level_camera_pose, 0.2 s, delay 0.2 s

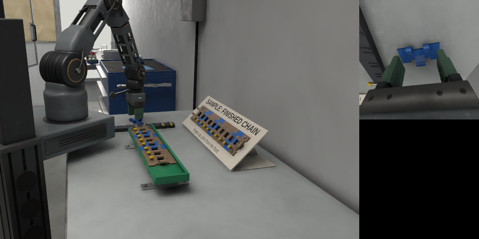R -189 422 1450, 0 100 0, -50 0 86, 62. Base. Camera 459, 1 29 96, 100 -2 0
R453606612500600500450500586062 B500500500

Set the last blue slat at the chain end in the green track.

R453610612500600500450500587012
